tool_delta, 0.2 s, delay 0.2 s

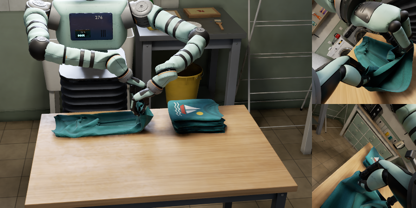R -58 860 1702, 0 100 -1, 99 0 12, 1, tips 14 35 103, 18 48 105, 4 48 104. L -45 862 1593, 0 100 0, 99 0 12, 0, tips 14 -35 103, 17 -49 105, 3 -48 104. Base. Camera 941, 1 46 89, 100 -2 0

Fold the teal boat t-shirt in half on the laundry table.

R501461465500500500499t500510496i499490497m500496499 L500461464500500500499t500490496i500509496m500502499 B500500500
